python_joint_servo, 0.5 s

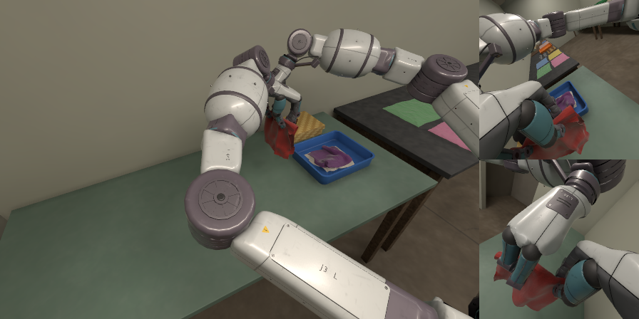R joints 147 26 -96 66 130 -72 -41, 868 -21 333, 0 0 -100, 18 98 0, 0, tips 22 48 152, 29 68 154, 5 68 154. L joints 144 29 -89 78 132 -78 -50, 772 -4 333, 0 -1 -100, 17 98 -1, 1, tips 23 -50 151, 30 -71 154, 6 -71 154. Torso joints 282. Base. Camera 278 513 773, 64 -41 -65, -58 -82 -5
right.servo_j([2.564, 0.459, -1.674, 1.151, 2.261, -1.255, -0.719])
right.gripper.move(0.000)
right.move_thumb(0.022, 0.048, 0.152)
right.move_index(0.029, 0.068, 0.154)
right.move_middle(0.005, 0.068, 0.154)
left.servo_j([2.518, 0.511, -1.549, 1.354, 2.300, -1.368, -0.866])
left.gripper.move(0.001)
left.move_thumb(0.023, -0.050, 0.151)
left.move_index(0.030, -0.071, 0.154)
left.move_middle(0.006, -0.071, 0.154)
torso.move(0.282)
base.move(0.000, 0.000, 0.000)

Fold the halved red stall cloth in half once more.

right.servo_j([2.563, 0.316, -1.661, 1.021, 2.259, -1.257, -0.699])
right.move_thumb(0.024, 0.068, 0.145)
right.move_index(0.029, 0.054, 0.148)
right.move_middle(0.006, 0.063, 0.151)
left.servo_j([2.523, 0.578, -1.537, 1.304, 2.313, -1.464, -0.942])
left.gripper.move(0.000)
left.move_thumb(0.024, -0.065, 0.145)
left.move_index(0.029, -0.059, 0.149)
left.move_middle(0.007, -0.065, 0.151)
